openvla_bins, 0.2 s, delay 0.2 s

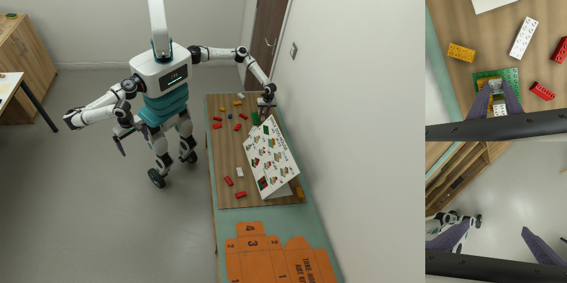R -392 21 1250, -3 62 78, -70 54 -46, 128. L 363 -177 1786, -3 62 78, -100 2 -6, 30. Base. Camera 1336, 3 -62 -78

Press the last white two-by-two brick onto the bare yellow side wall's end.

128 128 128 128 128 128 255 129 129 129 128 128 128 0 128 128 128
